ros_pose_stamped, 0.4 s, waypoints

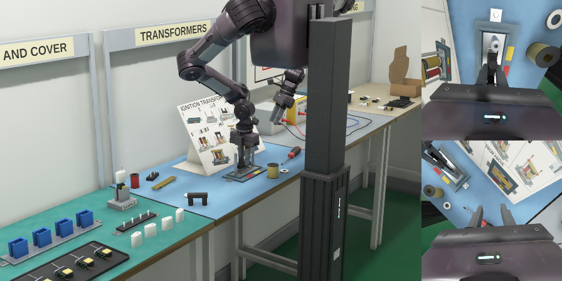R 286 -312 162, 27 33 -91, 77 -63 0, 40. L 265 -57 52, 0 0 -100, -100 0 0, 17. Base. Camera -913 1665 774, 59 -75 -29, -79 -61 -1
right_pose: {position: {x: 0.2864, y: -0.3119, z: 0.1621}, orientation: {x: -0.883, y: -0.417, z: -0.195, w: 0.094}}
right_gripper: {position: 0.0398}
left_pose: {position: {x: 0.2654, y: -0.0575, z: 0.0517}, orientation: {x: -0.706, y: 0.708, z: -0.002, w: 0.001}}
left_gripper: {position: 0.0172}
base: {forward: 0.0000, left: 0.0000, turn_left: 0.000}

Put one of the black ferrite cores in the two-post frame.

right_pose: {position: {x: 0.2867, y: -0.3118, z: 0.1622}, orientation: {x: -0.884, y: -0.418, z: -0.190, w: 0.091}}
left_pose: {position: {x: 0.2656, y: -0.0593, z: 0.0440}, orientation: {x: -0.707, y: 0.707, z: -0.002, w: 0.001}}
left_gripper: {position: 0.0000}
base: {forward: 0.0002, left: 0.0003, turn_left: -0.001}
